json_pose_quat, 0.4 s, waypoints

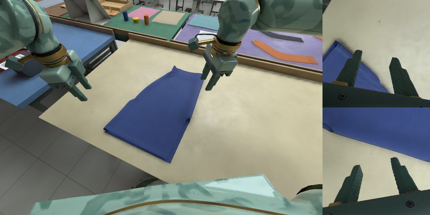R 481 -207 131, 1 1 -100, 100 1 1, 47. L 479 238 128, -1 -1 -100, 100 0 -1, 46. Base. Head -6 57. Camera 199 -7 419, 54 -5 -84, -10 -99 0
{"right": {"position": [0.481, -0.207, 0.131], "rotation": [0.003, -0.705, -0.709, -0.007], "gripper": 0.047}, "left": {"position": [0.479, 0.238, 0.128], "rotation": [0.003, -0.706, -0.708, 0.007], "gripper": 0.046}, "base": [0.000, 0.000, 0.000], "head": [-0.101, 0.999]}

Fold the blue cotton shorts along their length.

{"right": {"position": [0.480, -0.207, 0.131]}, "left": {"position": [0.478, 0.238, 0.128]}, "base": [0.003, 0.011, -0.043]}
